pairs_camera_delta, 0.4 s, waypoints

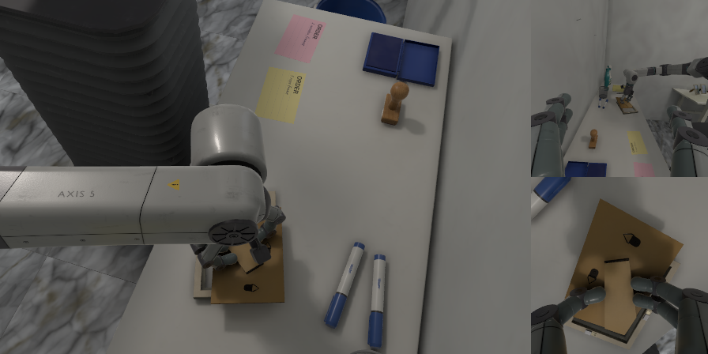R -35 106 641, 2 57 82, -87 41 -27, 31, tips 0 -25 130, 12 21 130, -12 23 131. L 233 -474 640, -33 85 -41, -94 -33 8, 126, tips 0 75 145, 12 -74 147, -12 -74 147. Camera 646, 2 -49 -87

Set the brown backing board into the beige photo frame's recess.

R: position x=-1 y=+2 z=+2 rotation rx=+0.2 ry=-0.1 rz=-0.2 grip=-15 thumb thumb_x=+0 thumb_y=+6 thumb_z=-2 index index_x=+0 index_y=-5 index_z=-2 middle middle_x=+0 middle_y=-5 middle_z=-2 | L: position x=+0 y=+0 z=+0
